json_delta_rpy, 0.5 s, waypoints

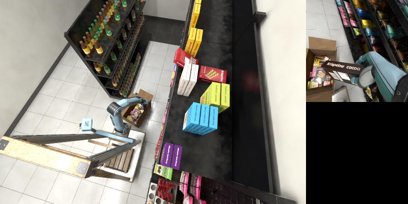R 628 -214 826, -13 22 -97, 65 -71 -26, 30, tips 15 21 124, 21 66 125, 4 66 125, -13 66 121, -28 79 109. Camera 46 -499 2352, 38 10 -92, 24 -97 -1

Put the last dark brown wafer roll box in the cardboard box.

{"arm": {"position": {"x": 44.3, "y": 69.0, "z": -185.5}, "rotation": {"roll": 6.6, "pitch": 23.8, "yaw": 16.2}, "grip": 0.16, "thumb": {"thumb_x": -0.9, "thumb_y": 14.1, "thumb_z": -3.0}, "index": {"index_x": 0.4, "index_y": -6.8, "index_z": -1.6}, "middle": {"middle_x": 0.3, "middle_y": -5.1, "middle_z": -1.5}, "ring": {"ring_x": 0.2, "ring_y": -2.7, "ring_z": -0.8}, "little": {"little_x": 0.1, "little_y": 0.2, "little_z": 0.0}}}
